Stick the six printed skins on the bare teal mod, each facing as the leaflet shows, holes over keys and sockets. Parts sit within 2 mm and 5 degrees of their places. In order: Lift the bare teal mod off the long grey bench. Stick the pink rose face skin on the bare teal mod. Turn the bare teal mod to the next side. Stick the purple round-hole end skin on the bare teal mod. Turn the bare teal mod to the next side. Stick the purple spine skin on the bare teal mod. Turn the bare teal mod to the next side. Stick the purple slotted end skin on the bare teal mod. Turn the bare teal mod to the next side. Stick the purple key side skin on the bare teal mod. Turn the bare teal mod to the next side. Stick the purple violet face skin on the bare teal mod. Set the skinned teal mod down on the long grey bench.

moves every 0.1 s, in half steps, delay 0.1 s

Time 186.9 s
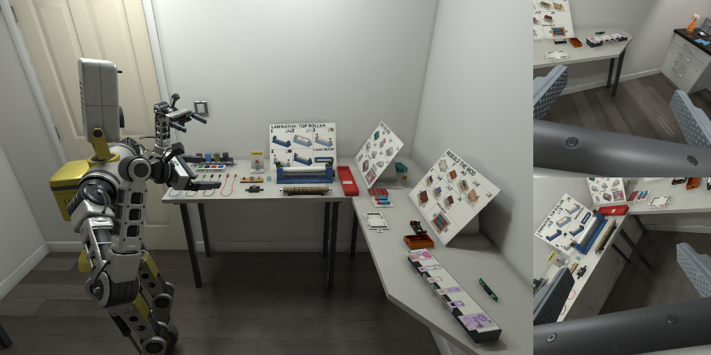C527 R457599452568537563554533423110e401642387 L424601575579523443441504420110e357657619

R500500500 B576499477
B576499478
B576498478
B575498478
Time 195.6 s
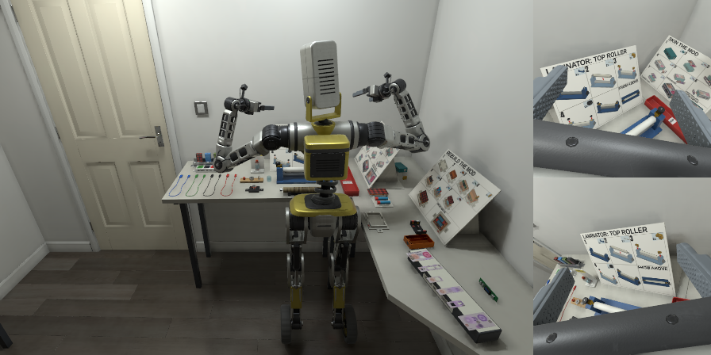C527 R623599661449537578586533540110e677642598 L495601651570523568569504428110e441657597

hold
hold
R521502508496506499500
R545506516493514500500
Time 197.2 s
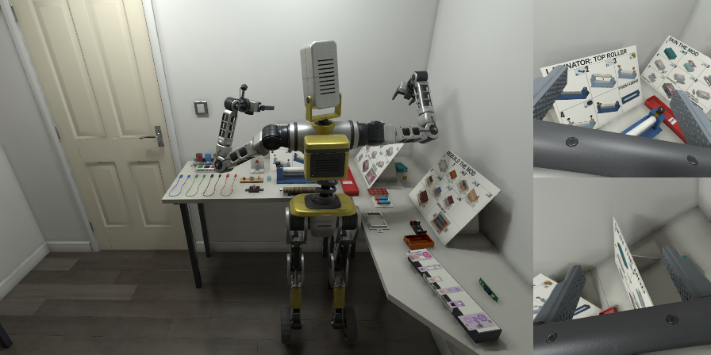C527 R690615681502573568591527468083e682627595 L495601651570523568569504428110e441657597

R563604492472498484500
R543614479472490484500
R528618471472484484500
R522618469473482485500
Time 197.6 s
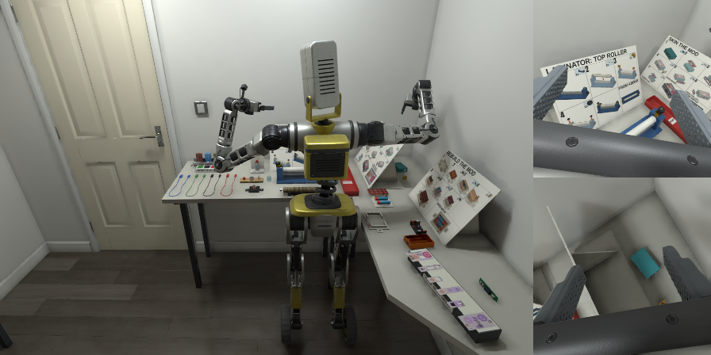C527 R702634679508584554593513466083e683629592 L495601651570523568569504428110e441657597

R520616470473480485500
R515616469475478487500e502518477
R509618474483478490500e503516472
R506618482492478491500
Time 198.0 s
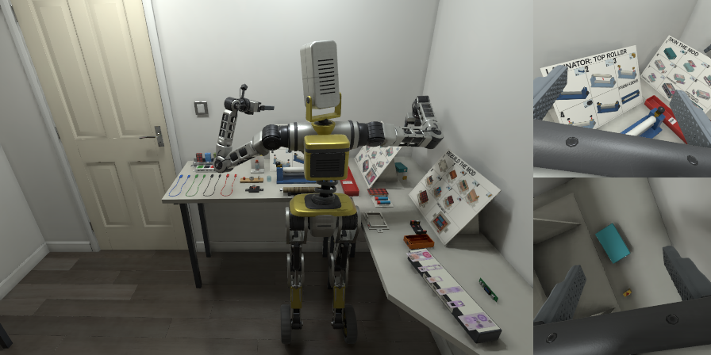C527 R706662672511592537598496481083e684633584 L495601651570523568569504428110e441657597

R502610491502478494500
R497598498511480498500
R494574501512484501500
R496548502509490502500
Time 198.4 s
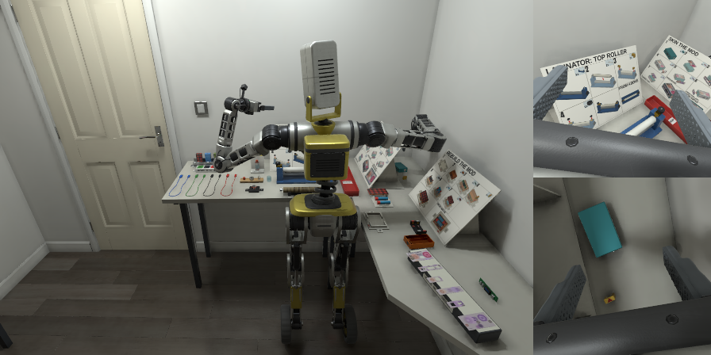C527 R706683670509592539600493495083e685634579 L495601651570523568569504428110e441657597

R497524500504494501500
hold
hold
hold
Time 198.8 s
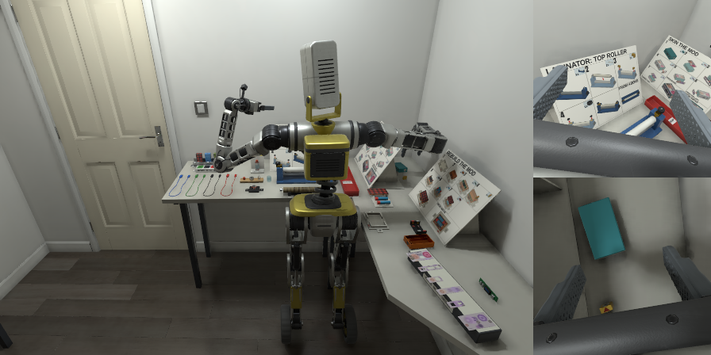C527 R706690670506590543600493500083e685635577 L495601651570523568569504428110e441657597

R493516510508498503497
R486534519516494505496
R480554527522490507500
R478560536528488508500
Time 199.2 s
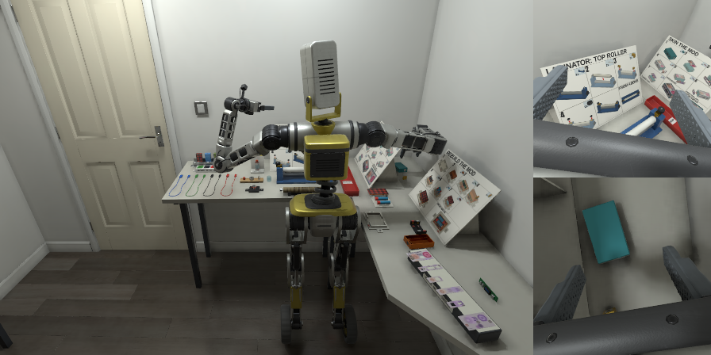C527 R704693672504588548600495502083e684637577 L495601651570523568569504428110e441657597

R480564540526490509500
R487562538518494506500
R491556536512496504500
R494550532509498502500
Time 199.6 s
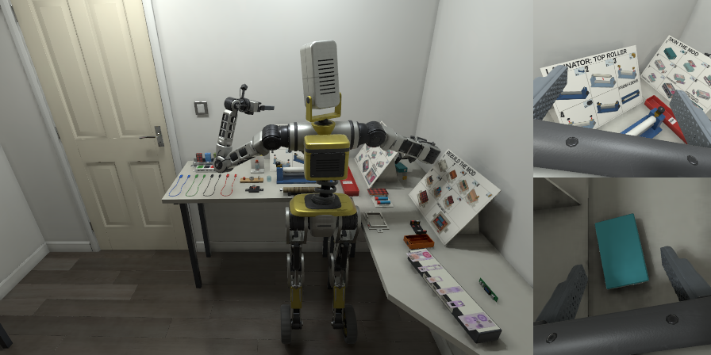C527 R700706680495578562600500509079e680649579 L495601651570523568569504428110e441657597

R496538529504498501500
R497528525
R498514513
hold
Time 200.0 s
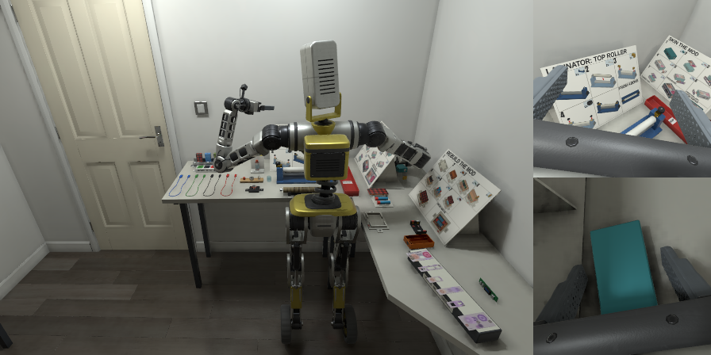C527 R699715687493575565599500511079e674656587 L495601651570523568569504428110e441657597

hold
hold
hold
R500500500500500500460
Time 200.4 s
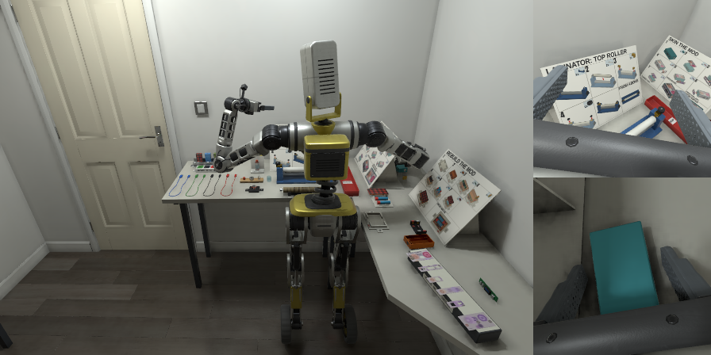C527 R699715687493575565599500510079e674657588 L495601651570523568569504428110e441657597

R500500500500500500460
R500500500500500500460
R500500500500500500490
R500500500500500500490
R500500500500500500490
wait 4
R501480496
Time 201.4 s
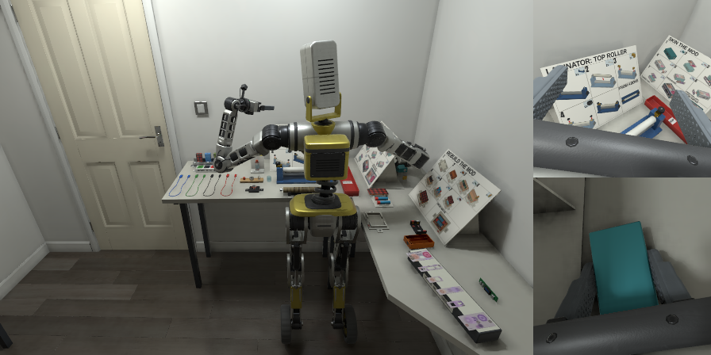C527 R699715687493575565599500510054e674657588 L495601651570523568569504428110e441657597

R503456490498502499500
R513428479492504494500
R518410469484506491500
R526398462478508486500e535428473
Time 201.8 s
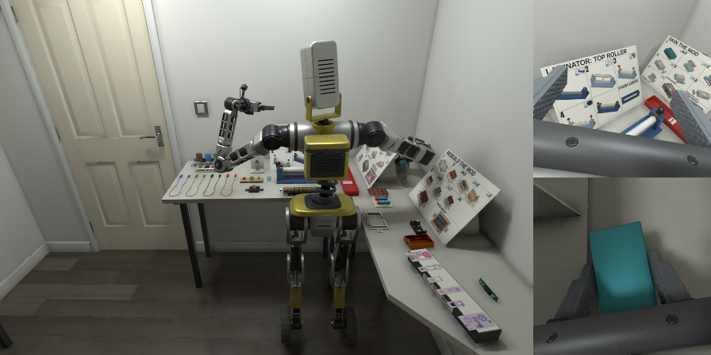C527 R702702683498579561600497508054e680647582 L495601651570523568569504428110e441657597

R529392457475510484500
R530388465477514483500
R531384475482516484500
R525382493491518486500
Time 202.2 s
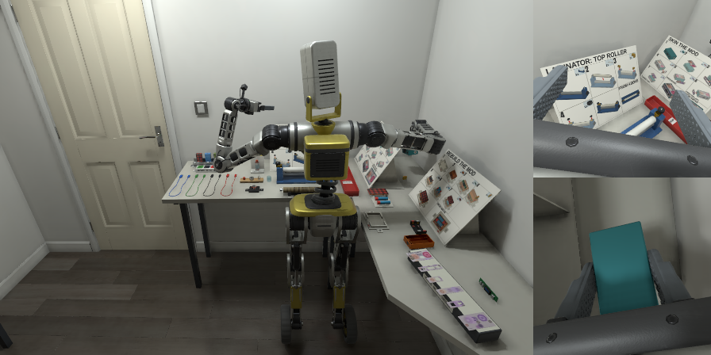C527 R707682676511587548599487501054e684636579 L495601651570523568569504428110e441657597

R521378508499518487500
R517380525507518490500
R514380532513518492500
R505382534515518493500
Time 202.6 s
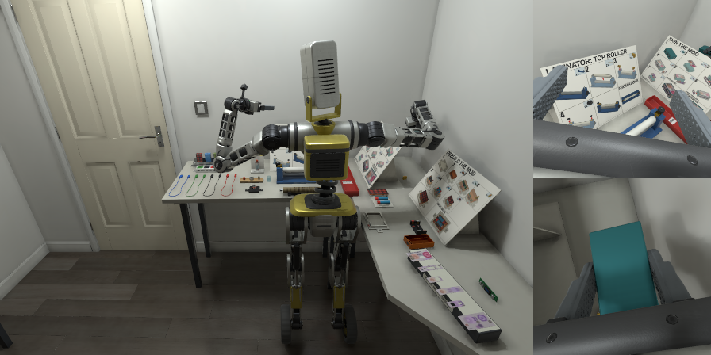C527 R711656679524585546597479488054e684632584 L495601651570523568569504428110e441657597

R495382531518516496500
R469388522520510503500
R441398509523502509500
R413422493524494515500
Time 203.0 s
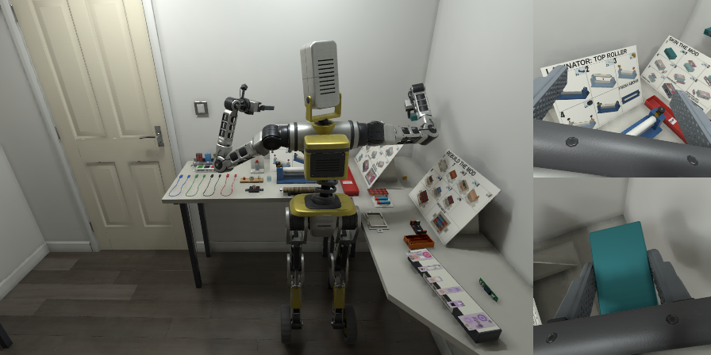C527 R705629684528577557595483475054e682629595 L495601651570523568569504428110e441657597

R394446482523486522500e508506472
R381468473521480525500
R376480469520476527500
R373484467519474529500
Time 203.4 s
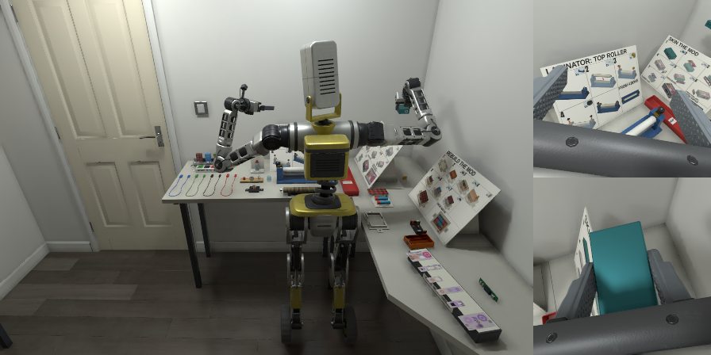C527 R681621679508570571599502486054e684630586 L495601651570523568569504428110e441657597

R372484465519474529500e502524467
R374484465519474529500e492550491
R377484465519474529500e483564510
R382484465517476527500
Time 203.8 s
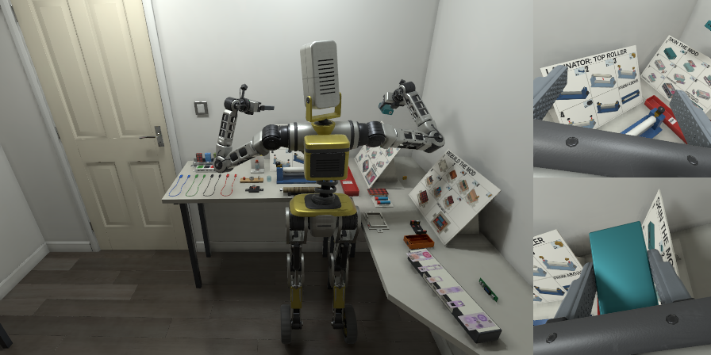C527 R655617672482558579597523506054e683638583 L495601651570523568569504428110e441657597

R392484468517478525500
R416488476513482519500
R445492484508488513500
R473496493
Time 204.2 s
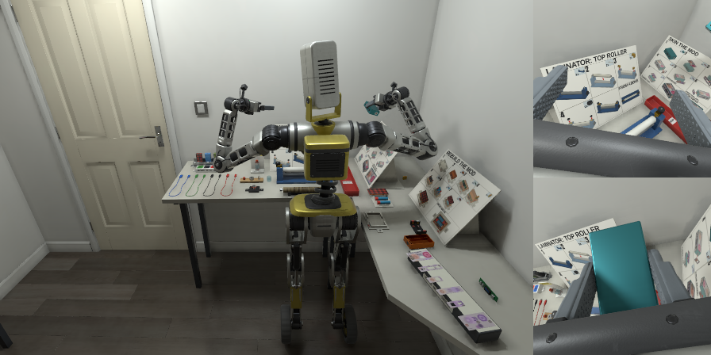C527 R637614667465547581592535520054e680646586 L495601651570523568569504428110e441657597

R492498497502498501500
hold
R500500500
B499500500
B495500497
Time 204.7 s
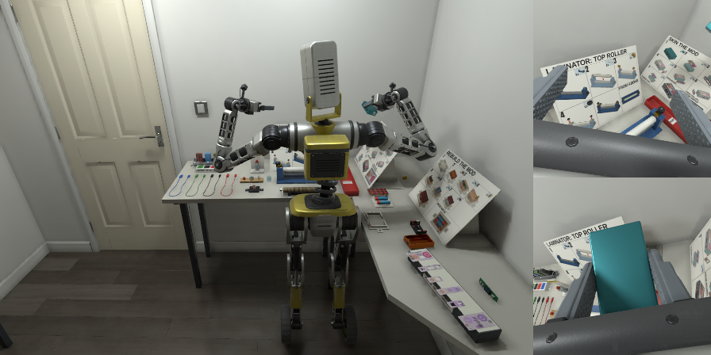C527 R636614666464546581591535521054e680647586 L495601651570523568569504428110e441657597

B486500492
B475500486
B464501481
B455501476
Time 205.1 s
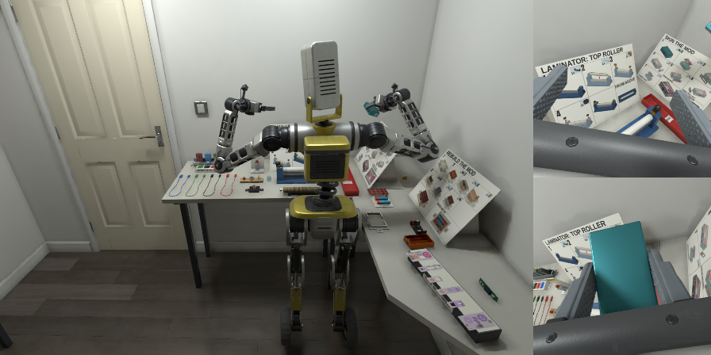C527 R638614660465546582592535519054e680646578 L497602647571523566567504426110e442657594

B447501471
R501498496 B441502467
L501498498 B437502465
B433502463
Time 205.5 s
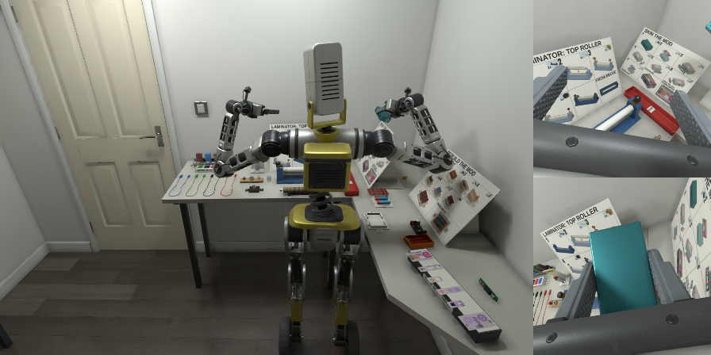C527 R644614631472546584593535511054e679647545 L503601630577523560561504421110e443657582

L500500500 B431502462
B431503462
B433503463
B437502465
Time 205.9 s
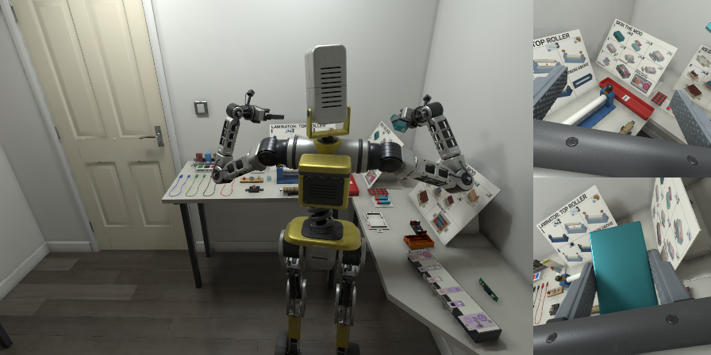C527 R649614586483546587594535500054e672647492 L509601603583523550551504414110e443657561

B442502468
B448501471
B455501475
B463501480
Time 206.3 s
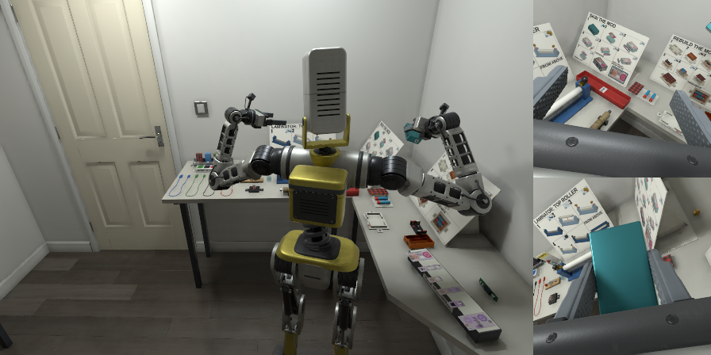C527 R649614556491546588593535492054e665647466 L510601585587523543543504410110e442657551

B473501485
R499502504 L498502503 B484500491
B494500496
R501502506 B500500495
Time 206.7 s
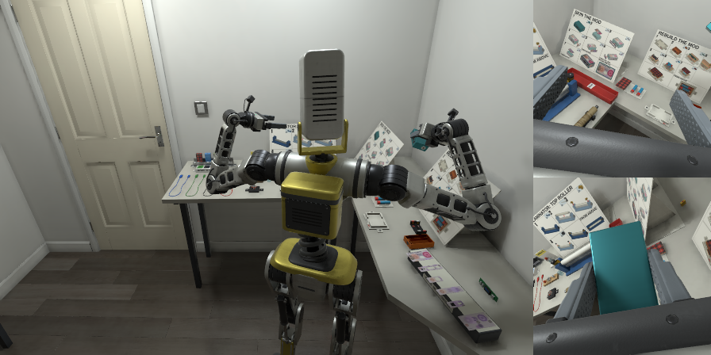C527 R647614539495546589593535487054e660647449 L510601575589523539539504408110e441657544

B501500488
B500500479
R501498496 B500500470
L501498498 B500499462
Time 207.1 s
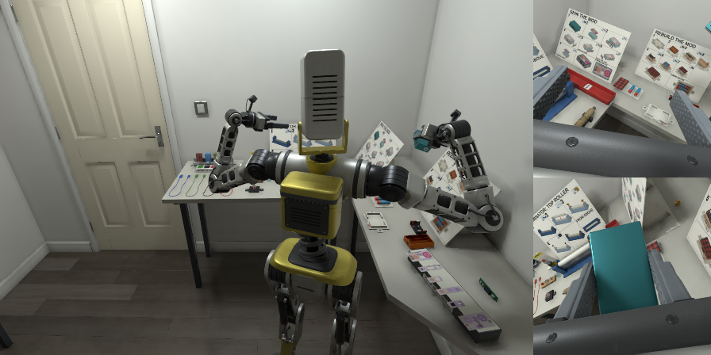C527 R650614536498546589592535484054e659646445 L514601576591523535536504407110e443657547

B500499455
R501500498 L503500500 B500500448
B501500441
B501500435
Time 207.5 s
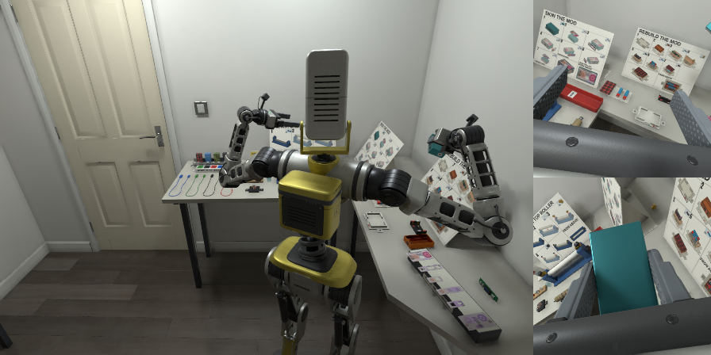C527 R659614518511546588589535470054e653647423 L531601578595523521521504402110e459657562

B501500430
R501500498 B501500426
B501500422
L500500500 B501500419
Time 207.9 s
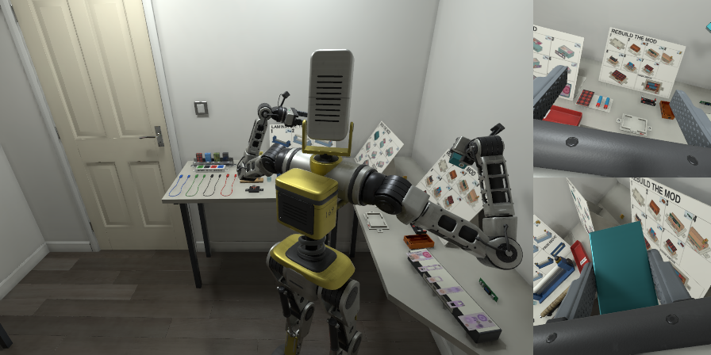C527 R666614495527546585582535455054e644647405 L551601577597523504503504400110e475657574

B501500417
B501500417
B501500416
B501500417
